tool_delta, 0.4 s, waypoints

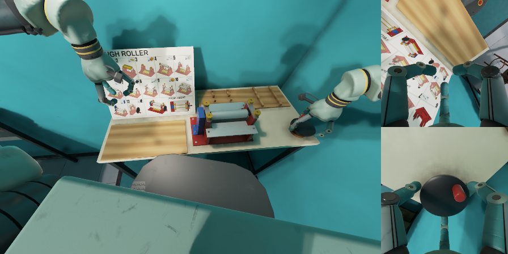R 515 476 329, 0 100 0, 98 0 18, 99, tips 0 -59 147, 50 29 147, -49 28 147. L -257 316 346, 1 100 0, -13 0 -99, 35, tips 0 26 133, 22 -13 132, -22 -13 133. Base. Camera 514, 0 82 57, 100 0 0

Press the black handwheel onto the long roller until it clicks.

R500500500500500500479t500511500i486492499m514492499 L500500500499499499501t500500500i500500500m501500500 B501500500
